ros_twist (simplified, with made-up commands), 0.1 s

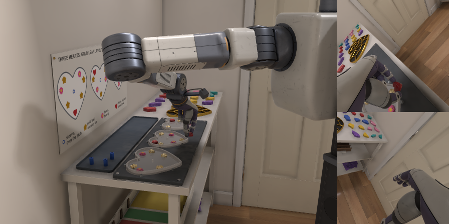R 472 -409 295, 0 0 -100, 100 0 0, 96, tips 15 -12 123, 21 106 124, 4 106 125, -13 107 122, -28 104 102. L 376 267 48, 1 0 -100, -66 75 0, 11, tips 15 -29 125, 15 -66 125, 6 -44 71, -10 -41 63, -21 -39 57. Base. Camera -693 750 456, 90 -34 -27, -35 -94 0

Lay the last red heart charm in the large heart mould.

right_twist: {linear: {x: 0.000, y: 0.000, z: 0.000}, angular: {x: 0.00, y: 0.00, z: 0.00}}
right_gripper: {position: 0.096}
right_thumb: {thumb_x: 0.000, thumb_y: 0.000, thumb_z: 0.000}
right_index: {index_x: 0.000, index_y: 0.000, index_z: 0.000}
right_middle: {middle_x: 0.000, middle_y: 0.000, middle_z: 0.000}
right_ring: {ring_x: 0.000, ring_y: 0.000, ring_z: 0.000}
right_little: {little_x: 0.000, little_y: 0.000, little_z: 0.000}
left_twist: {linear: {x: -0.027, y: -0.007, z: -0.013}, angular: {x: 0.02, y: -0.02, z: -0.40}}
left_gripper: {position: 0.000}
left_thumb: {thumb_x: 0.000, thumb_y: 0.000, thumb_z: 0.000}
left_index: {index_x: 0.000, index_y: 0.000, index_z: 0.000}
left_middle: {middle_x: 0.000, middle_y: 0.000, middle_z: 0.000}
left_ring: {ring_x: 0.000, ring_y: 0.000, ring_z: 0.000}
left_little: {little_x: 0.000, little_y: 0.000, little_z: 0.000}
cmd_vel: {linear: {x: 0.000, y: 0.000}, angular: {z: 0.00}}
